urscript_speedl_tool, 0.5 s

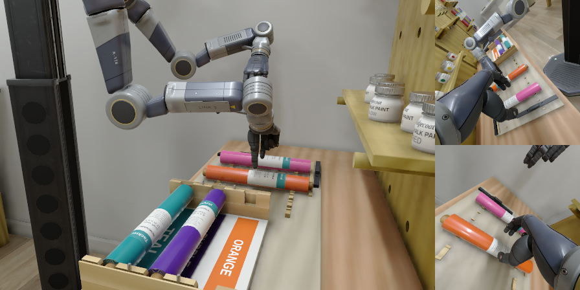R 117 302 861, 3 99 11, 29 -11 95, 49, tips 15 15 124, 24 79 125, 7 79 125, -10 40 66, -21 39 59. L 111 166 1090, -1 100 -3, 29 4 96, 54, tips 15 -12 124, 24 -81 125, 6 -81 125, -10 -41 66, -21 -39 59. Base. Camera 395, 1 29 96, 100 -2 0

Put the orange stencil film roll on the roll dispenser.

speedl(in_tool([-0.001, -0.001, 0.035, 0.00, 0.00, 0.00]), a=5) # right
rq_move(126) # right
set_thumb([0.000, 0.000, 0.000]) # right
set_index([0.000, 0.000, 0.000]) # right
set_middle([0.000, 0.000, 0.000]) # right
set_ring([0.000, 0.000, 0.000]) # right
set_little([0.000, 0.000, 0.000]) # right
speedl(in_tool([0.000, 0.000, 0.000, 0.00, 0.00, 0.00]), a=5) # left
rq_move(111) # left
set_thumb([0.000, 0.000, 0.000]) # left
set_index([0.000, 0.000, 0.000]) # left
set_middle([0.000, 0.000, 0.000]) # left
set_ring([0.000, 0.000, 0.000]) # left
set_little([0.000, 0.000, 0.000]) # left
set_base([0.000, 0.000, 0.000])
